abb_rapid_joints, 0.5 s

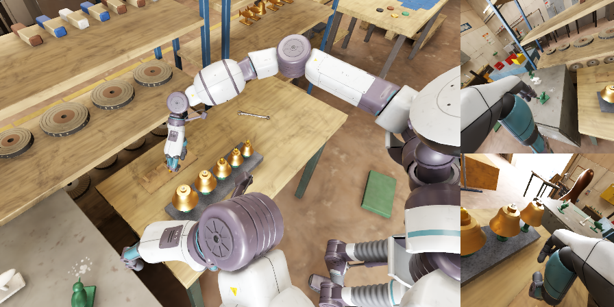R joints 125 23 -121 64 -31 55 103, 852 -49 80, -2 0 -100, -5 100 0, 13, tips 24 35 133, 26 81 135, 9 55 93. L joints 108 75 -44 123 75 -102 54, 593 398 437, 0 -1 -100, -97 -24 0, 119, tips 21 14 152, 30 -130 154, 6 -130 154. Torso joints 435. Base. Camera 445 544 992, 20 -61 -77, -94 -34 3
T_ROB_R: MoveAbsJ [124.8,23.2,-121.3,63.7,-30.6,54.5,102.8], vmax, fine, tool0;
T_ROB_R: g_MoveTo 12.5;
T_ROB_R: Set_thumb [24.0,35.1,133.3];
T_ROB_R: Set_index [26.1,81.4,135.3];
T_ROB_R: Set_middle [8.8,54.6,92.8];
T_ROB_L: MoveAbsJ [107.8,74.6,-43.8,122.9,75.3,-102.5,53.6], vmax, fine, tool0;
T_ROB_L: g_MoveTo 119.0;
T_ROB_L: Set_thumb [21.5,13.7,151.9];
T_ROB_L: Set_index [29.9,-129.6,153.6];
T_ROB_L: Set_middle [5.8,-130.1,154.5];
Set_torso [434.5];
Set_base [0.0,0.0,0.0];

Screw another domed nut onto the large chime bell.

T_ROB_R: MoveAbsJ [122.1,19.9,-124.4,58.6,-30.2,42.6,114.7], vmax, fine, tool0;
T_ROB_R: g_MoveTo 12.6;
T_ROB_R: Set_thumb [23.9,35.3,133.2];
T_ROB_R: Set_index [25.7,81.9,135.5];
T_ROB_R: Set_middle [8.8,54.6,92.9];
T_ROB_L: MoveAbsJ [107.8,74.7,-43.8,122.9,75.4,-102.4,53.6], vmax, fine, tool0;
Set_base [0.0,-0.1,0.0];
